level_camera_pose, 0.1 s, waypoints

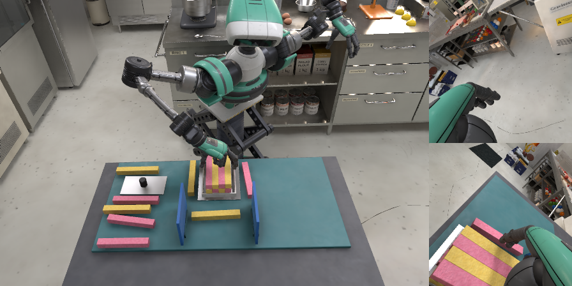R -29 839 830, 0 100 -2, 100 0 -3, 96, tips 15 -10 124, 23 104 125, 7 105 126, -10 41 60, -22 41 54. L 508 683 1340, 0 100 0, -66 0 75, 96, tips 15 12 123, 21 -106 124, 4 -106 125, -13 -107 122, -28 -104 102. Base. Camera 933, -3 66 75, 100 5 0
R493710458500600498600500497096t500500500i500500500m500500500r500500500l500500500 L627671585500600500434500575096t500500500i500500500m500500500r500500500l500500500 B500500500

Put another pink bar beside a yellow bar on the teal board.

R493706458500600498600500497096t500499500i500501500r500500505l500498505
